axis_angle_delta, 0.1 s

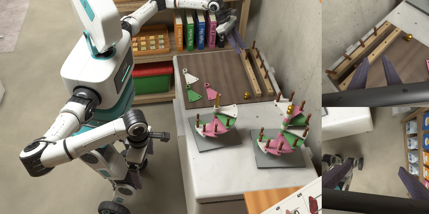R 338 -380 254, 0 0 -100, 0 -100 0, 128. L 593 446 156, 57 -22 -79, -35 -94 1, 36. Base. Camera 603 -910 1248, -21 62 -76, 96 26 -6

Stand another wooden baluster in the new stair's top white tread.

right position: 0.0 0.0 0.0
left position: 1.2 4.5 -1.8; rotation: 0.33 -0.06 -0.94 1.3
base: 0.0 0.0 0.0
